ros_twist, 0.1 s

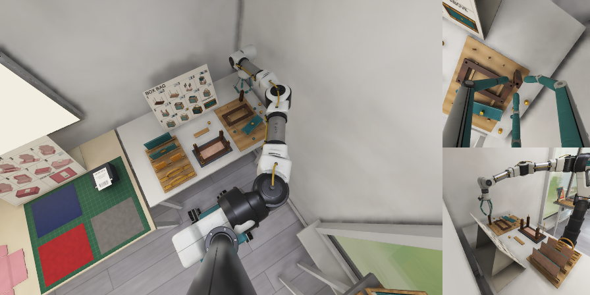R 655 -557 124, 0 0 -100, 0 -100 0, 40, tips 0 -26 200, 23 13 200, -23 13 200. Base. Camera 29 -39 1155, 31 -18 -93, -50 -87 0

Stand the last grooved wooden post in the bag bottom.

twist: {linear: {x: -0.004, y: -0.001, z: -0.035}, angular: {x: 0.00, y: 0.00, z: 0.00}}
gripper: {position: 0.040}
thumb: {thumb_x: 0.000, thumb_y: 0.000, thumb_z: 0.000}
index: {index_x: 0.000, index_y: 0.000, index_z: 0.000}
middle: {middle_x: 0.000, middle_y: 0.000, middle_z: 0.000}
cmd_vel: {linear: {x: 0.000, y: 0.000}, angular: {z: 0.00}}
